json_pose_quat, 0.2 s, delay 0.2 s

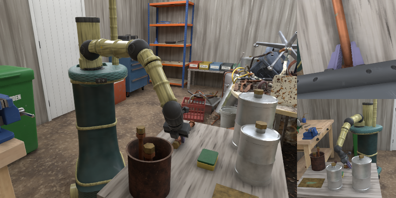R 522 364 17, -38 38 -85, 71 71 0, 21. Camera 1297 -23 500, -91 27 -31, 29 96 0
{"arm": {"position": [0.522, 0.364, 0.017], "rotation": [0.256, -0.366, -0.888, -0.106], "gripper": 0.021}}

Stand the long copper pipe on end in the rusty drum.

{"arm": {"position": [0.523, 0.363, 0.038], "gripper": 0.000}}
